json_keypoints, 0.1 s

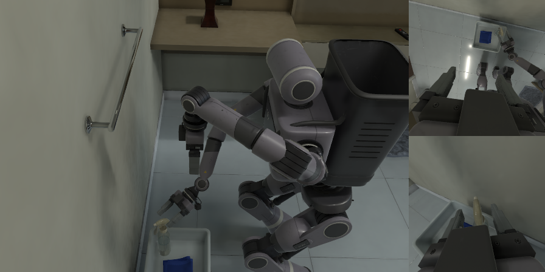R 537 93 493, 71 52 -47, 59 -81 1, 64. L 415 291 1022, 0 0 -100, 0 -100 0, 94. Camera 402 1173 1836, -1 -77 -64, -100 -1 3
{"right": {"points": [450.8, 30.7, 549.5, 511.7, 126.8, 492.7, 561.5, 59.2, 493.7]}, "left": {"points": [414.6, 291.4, 1141.7, 414.6, 234.3, 1021.8, 414.7, 348.3, 1021.7]}}

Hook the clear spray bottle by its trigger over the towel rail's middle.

{"right": {"points": [457.3, 36.5, 537.6, 518.2, 132.6, 480.8, 567.9, 64.9, 481.7]}, "left": {"points": [414.6, 291.5, 1141.6, 414.6, 234.4, 1021.6, 414.7, 348.4, 1021.5]}}
